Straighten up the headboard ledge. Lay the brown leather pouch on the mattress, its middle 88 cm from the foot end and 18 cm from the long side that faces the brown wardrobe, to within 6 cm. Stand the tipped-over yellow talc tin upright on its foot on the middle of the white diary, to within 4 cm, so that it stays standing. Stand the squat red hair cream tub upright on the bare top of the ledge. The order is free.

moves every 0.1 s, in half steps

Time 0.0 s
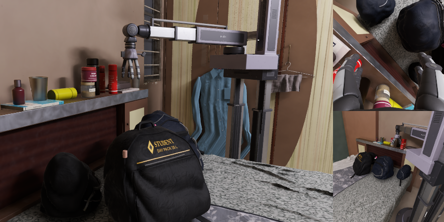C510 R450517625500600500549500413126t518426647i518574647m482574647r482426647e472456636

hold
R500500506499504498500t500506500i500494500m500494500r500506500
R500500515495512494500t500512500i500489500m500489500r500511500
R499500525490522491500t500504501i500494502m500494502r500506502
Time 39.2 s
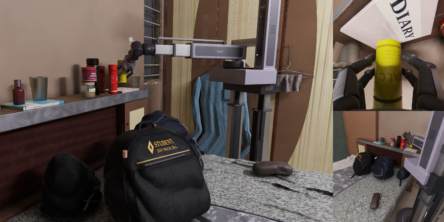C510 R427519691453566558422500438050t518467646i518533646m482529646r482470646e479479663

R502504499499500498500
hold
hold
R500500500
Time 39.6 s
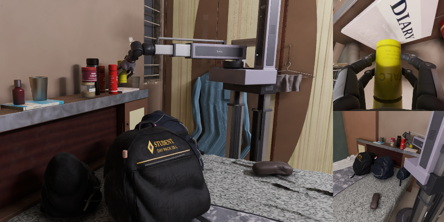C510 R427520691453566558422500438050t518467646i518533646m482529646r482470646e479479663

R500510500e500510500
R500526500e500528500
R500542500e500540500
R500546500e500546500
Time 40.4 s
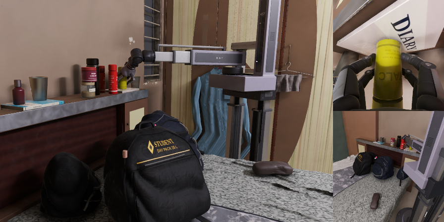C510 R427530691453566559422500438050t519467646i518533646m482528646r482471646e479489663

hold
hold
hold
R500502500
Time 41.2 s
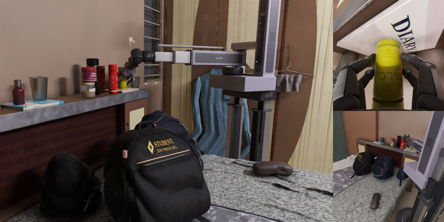C510 R427530691453566559422500438050t518467646i518534646m482527646r482472646e479489663

hold
hold
hold
R500502500t500514497i500479495m500484496r500515496
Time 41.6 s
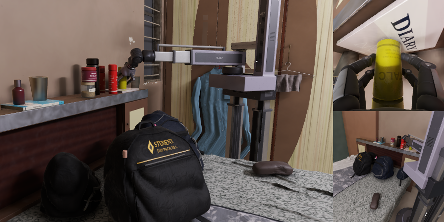C510 R427530691453566558422500438050t518467646i518533646m482527646r482472646e479489663

Rt500505499i500492499m500494499r500506499
Rt500499500i500501500m500501500r500499500
Rt500499500i500501500m500501500r500499500
Rt500499500i500501500m500501500r500499500
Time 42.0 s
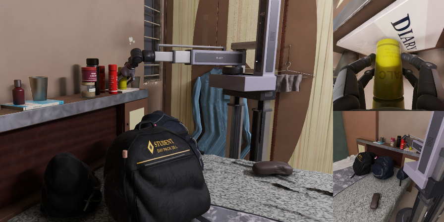C510 R427530691454567558422500438054t519465646i518536646m482530646r482470646e479489664

Rt500498500i500502500m500502500r500498500
Rt500495500i500505500m500506500r500494500
Rt500490500i500510500m500515500r500487500
Rt500489500i500511500m500515500r500486500
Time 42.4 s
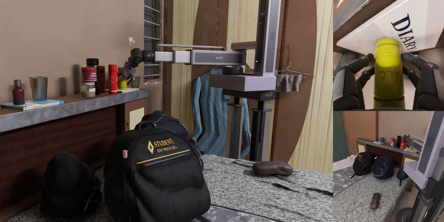C510 R427530691454567558422500438069t519457646i518542647m482539646r482461646e479489664

Rt500493500i500507500m500511500
Rr500494500
R500500500
hold
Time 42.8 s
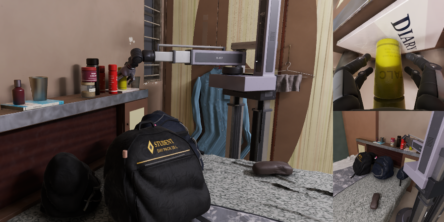C510 R427530691454567558422500438078t519453646i518547647m482547646r482453646e479489664

hold
R500496500
R500484500e500486500
R500468500e500468500
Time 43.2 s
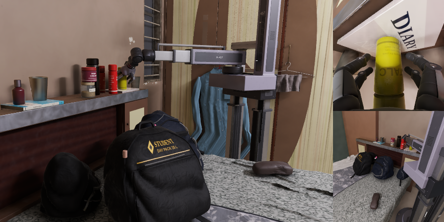C510 R427529691453566558422500438078t519453646i518547647m482547646r482453646e479488663

R500452500e501458498
R500442500e503452497
R500442500e503454497
R500444500e502454499
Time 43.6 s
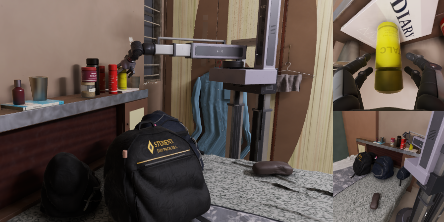C510 R427517691453565559422500438078t519453646i518547647m482547646r482453646e479478663

R500450500e500452500
R500466500e497458503
R500484500e497478503
hold
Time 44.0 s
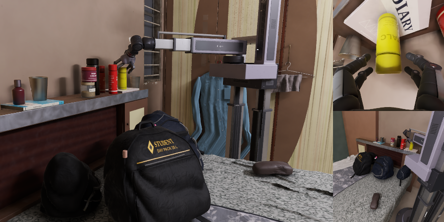C510 R427511691453566558422500438078t519453646i518547647m482547646r482453646e479470663

hold
hold
hold
R515500484500498500500t500497500i500503500m500503500r500497500
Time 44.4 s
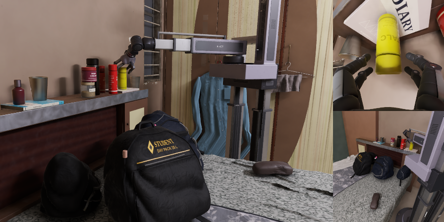C510 R427512691453566558422500438078t519453646i518547647m482547646r482453646e479471663

R535500462500494500500t500491500i500509500m500509500r500491500
R558500440498492501500t500490500i500511500m500511500r500489500
R569500431498490501500i500508500
R569500419498488501500m500504500
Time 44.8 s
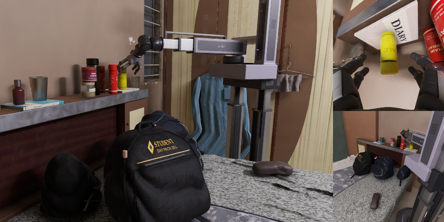C510 R439512678449566555426499433099t519443647i518558647m482557646r482442646e490471656

R561500412500488500500r500499500
R541500402500490500500t500499500
R519498397499490502500
R495498392499490502500
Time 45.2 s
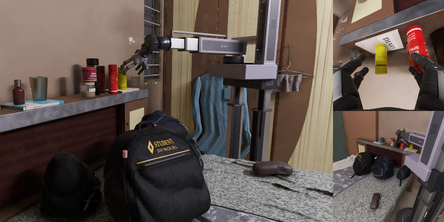C510 R446511658444566551431498427100t519442647i518558647m482558646r482442646e501471642

R480498394499490502500
R467496396501492502500
R462494398501492502500
R457494401501492502500
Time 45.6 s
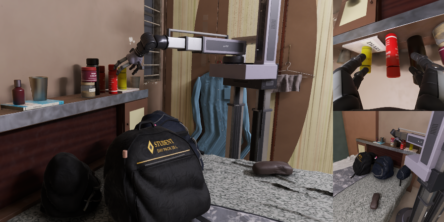C510 R440510639441564549435498424100t519442647i518558647m482558646r482442646e496471624

R455492400501490504500
R455490400503490505500
R455490400503492505500
R451490401503492505500
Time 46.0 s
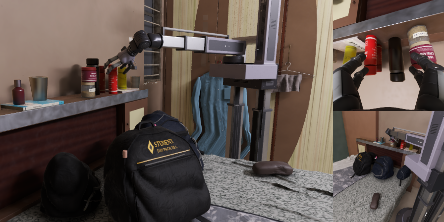C510 R429508616436561546440497420100t519442647i518558647m482558646r482442646e489471606

R447490408503492505500
R451490422503494505500
R457490435503494505500
R463492449
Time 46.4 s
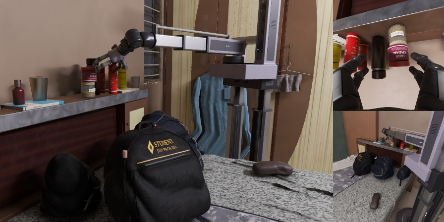C510 R419506600431558544444497417100t519442647i518558647m482558646r482442646e480471591

R473494466501498502500
R484496483
hold
hold
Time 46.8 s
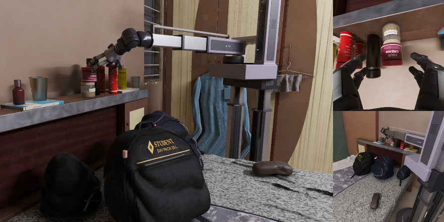C510 R416506597431557544445497417100t519442647i518558647m482558646r482442646e477471586

hold
R483508507497498495500
R462516515495498490500
R440524524494500486500
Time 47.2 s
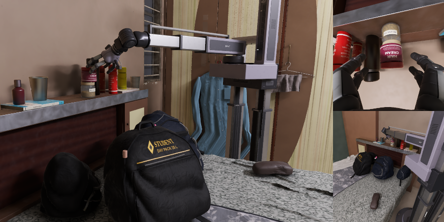C510 R411508599433561542445498416100t519442647i518558647m482558646r482442646e473471588

R432528525493500483500
R438526525494500486500
R451522523495500488500t500503500i500498500m500497500r500504500
R465516519497500491500t500506500i500492500m500494500r500506500
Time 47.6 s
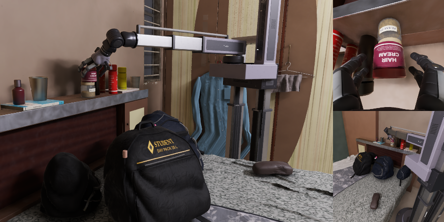C510 R400513604439569540445500417097t519443647i518557647m482557646r482444646e458470594

R475512513496500493500t500505500i500495500r500506500
Ri500495500m500494500r500506500
R497500503t500501500i500496500m500495500r500505500
Rt500502500i500496500
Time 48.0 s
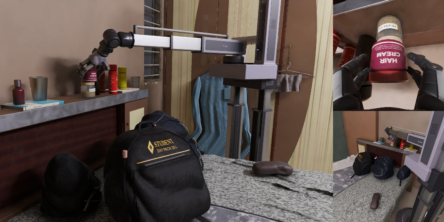C510 R398514605441571539445500417087t519447647i518550647m482550646r482451646e454471596

Rt500503500
Rt500504500
Ri500494500m500493500r500507500
Rt500503500i500495500m500494500r500506500
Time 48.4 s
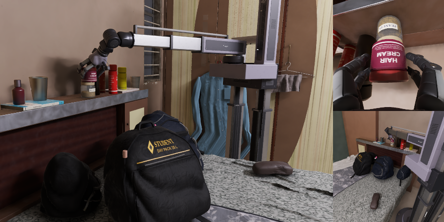C510 R398514605441571539445500417078t519451646i518546647m482545646r482455646e454470596

Rt500504500i500495500m500495500r500506500
Rt500504500i500495500m500495500r500505500
Rt500503500i500495500m500495500r500505500
Rt500504500i500500499m500495500r500500501
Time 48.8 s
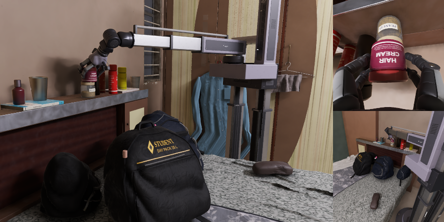C510 R398514605441571539445500417072t519455646i518543647m482540646r482459646e454470596

R498500499502500501500t499500500i500501500m500499500
Rt500506500i500490499m500491499r500510499
R500498500501500502500t500513499i500480498m500481497r500520497
R502494501501500504500t500519498i500474496m500475495r500526495
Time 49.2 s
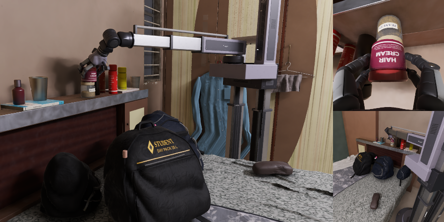C510 R397514605441570539445500417069t518456647i518542646m482538646r482460647e454470596

R501490498504500507500
R498480493509498511500
R495472484510496516500
R479474454509488513500
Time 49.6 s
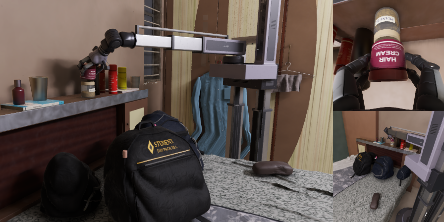C510 R396509603434563542447500416068t518457647i518542646m482538646r482460647e457471593

R461486421505478506500
R449502401501472496500
R449514401497470491500
R453520414493472488500
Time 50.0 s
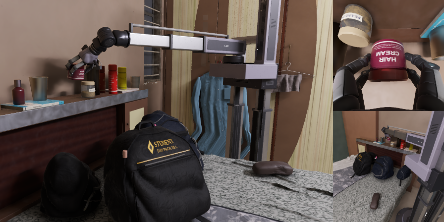C510 R386510583429565528464501407068t518457647i518542646m482538646r482460647e450470582

R460524431493474488500
R470520449495480488500
R478514462496486493500
R487506479497492495500
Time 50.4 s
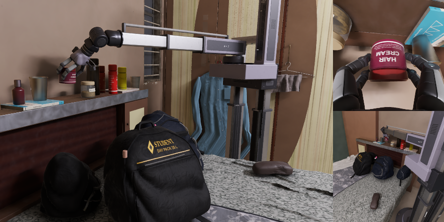C510 R380514573431570517476500403068t518457647i518542646m482538646r482460647e443471578

hold
hold
hold
R502502501
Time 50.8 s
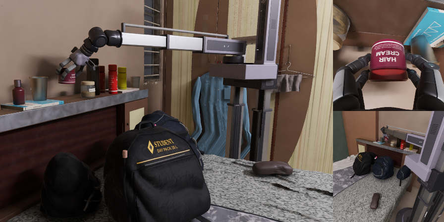C510 R380514572431571517477500403068t518457647i518542646m482538646r482460647e442471578

R500514500e500516500
R500532500e500532500
R500550500e498544501
R500560500e496548501
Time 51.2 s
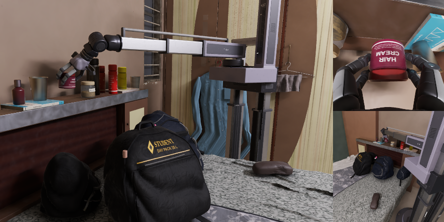C510 R380521572432571517477500403068t518457647i518542646m482538646r482460647e442476578

R500560500e496548501
R501554498e498546499
R502552501e502546501
R502550501e502546501
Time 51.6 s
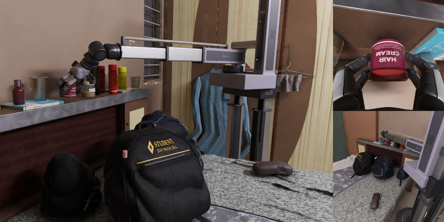C510 R380532572432572516477500403068t518457647i518542646m482538646r482460647e441486578

R500540500e506548500
R500524500e504530499
hold
hold
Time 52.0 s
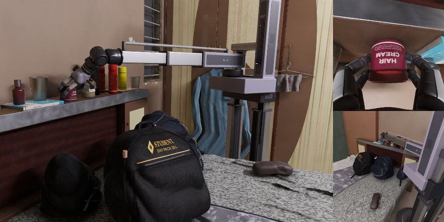C510 R380535573431571517477500403068t518457647i518542646m482538646r482460647e442492578

hold
hold
R498502499
hold
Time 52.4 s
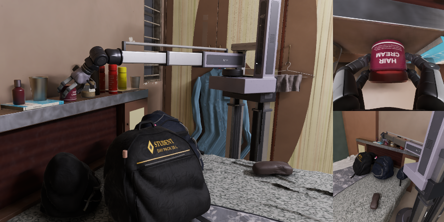C510 R380535573431571517477500403068t518457647i518542646m482538646r482460647e442492578

hold
hold
Rt500513498i500481497m500482497r500518497
Rt500504500i500493500m500494500r500506500
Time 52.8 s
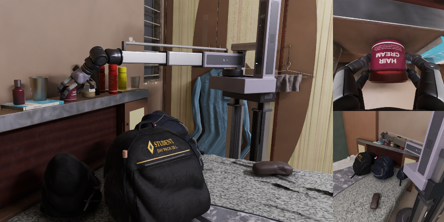C510 R380535573431571517477500403069t518457646i518542646m482539646r482460647e442492578

Rt500499500i500501500m500501500r500499500
Rt500499500i500501500m500501500r500499500
Rt500499500i500502500m500501500r500499500
Rt500498500i500502500m500502500r500498500
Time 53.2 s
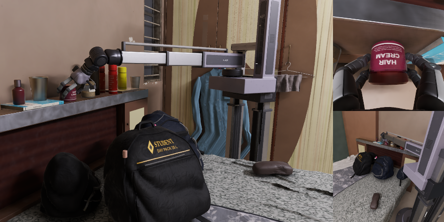C510 R380536573431571517477500403073t518455646i518544646m482541646r482458647e442492578

Rt500495500i500505500m500507500r500493500
Rt500490500i500510500m500514500r500488500
Rt500490500i500511500m500514500r500487500
hold
